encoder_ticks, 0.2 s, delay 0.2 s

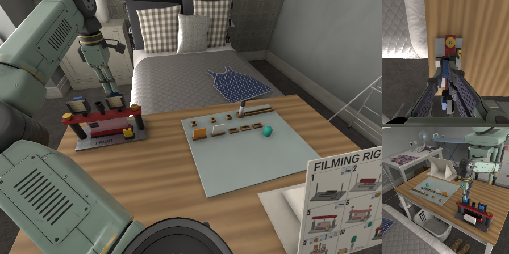R joints -53 108 75 69 77 110 68, 784 163 225, 0 -1 -100, -100 -2 0, 11. Torso joints 600. Base. Head -12 46. Camera 235 -16 531, 68 -14 -72, -20 -98 0
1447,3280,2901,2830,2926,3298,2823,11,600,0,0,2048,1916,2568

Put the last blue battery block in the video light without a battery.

1444,3275,2903,2837,2928,3294,2821,0,600,0,0,2048,1916,2568
